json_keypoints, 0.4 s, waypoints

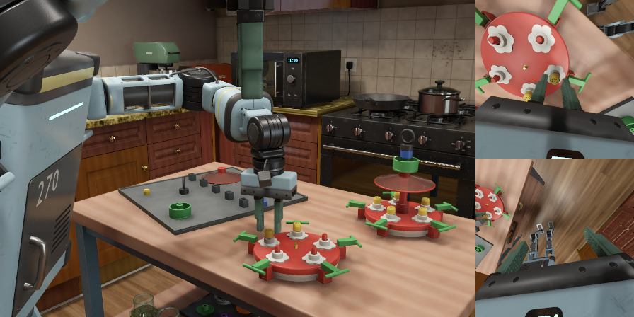R 423 -266 424, 0 0 -100, 0 -100 0, 110. L 480 151 74, 0 0 -100, -92 40 0, 28. Base. Camera 399 -795 473, 2 97 -25, 100 -2 -2
{"right": {"points": [422.8, -265.8, 543.7, 422.6, -200.6, 423.8, 422.8, -330.6, 423.6]}, "left": {"points": [479.6, 150.9, 194.1, 457.7, 160.3, 74.0, 502.0, 141.1, 74.1]}, "base": [0.0, 0.0, 0.000]}

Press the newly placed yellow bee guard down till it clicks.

{"right": {"points": [423.0, -265.7, 543.5, 422.8, -200.6, 423.6, 422.9, -330.6, 423.4]}, "left": {"points": [479.7, 150.9, 200.2, 457.6, 160.3, 80.2, 501.9, 141.2, 80.2]}, "base": [0.3, -0.1, 0.000]}
